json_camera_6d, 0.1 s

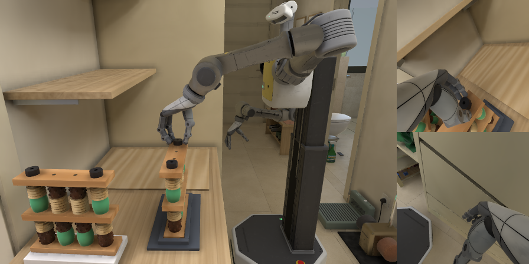R 256 75 1712, 39 88 29, -92 37 12, 104, tips 9 -10 133, 25 112 135, 7 113 135, -11 113 131. L -62 21 834, 3 95 31, 92 9 -37, 32, tips 15 -27 134, 25 -74 136, 6 -76 135, -11 -70 131. Base. Camera 1400, -1 -95 -31
{"right": {"position": [0.256, 0.075, 1.712], "rotation": [0.000, 0.310, -0.951, -0.922, 0.368, 0.120], "gripper": 0.104, "thumb": [0.009, -0.010, 0.133], "index": [0.025, 0.112, 0.135], "middle": [0.007, 0.113, 0.135], "ring": [-0.011, 0.113, 0.131]}, "left": {"position": [-0.062, 0.021, 0.834], "rotation": [0.386, -0.293, 0.875, 0.922, 0.095, -0.375], "gripper": 0.032, "thumb": [0.015, -0.027, 0.134], "index": [0.025, -0.074, 0.136], "middle": [0.006, -0.076, 0.135], "ring": [-0.011, -0.070, 0.131]}, "base": [0.000, 0.000, 0.000]}

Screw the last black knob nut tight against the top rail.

{"right": {"position": [0.256, 0.075, 1.712], "rotation": [0.000, 0.311, -0.950, -0.922, 0.368, 0.120], "gripper": 0.104, "thumb": [0.009, -0.010, 0.133], "index": [0.025, 0.112, 0.135], "middle": [0.007, 0.113, 0.135], "ring": [-0.011, 0.113, 0.131]}, "left": {"position": [-0.062, 0.021, 0.835], "rotation": [0.064, -0.315, 0.947, 0.998, 0.004, -0.066], "gripper": 0.033, "thumb": [0.015, -0.026, 0.134], "index": [0.025, -0.074, 0.136], "middle": [0.006, -0.075, 0.135], "ring": [-0.011, -0.075, 0.131]}, "base": [0.000, 0.000, 0.000]}
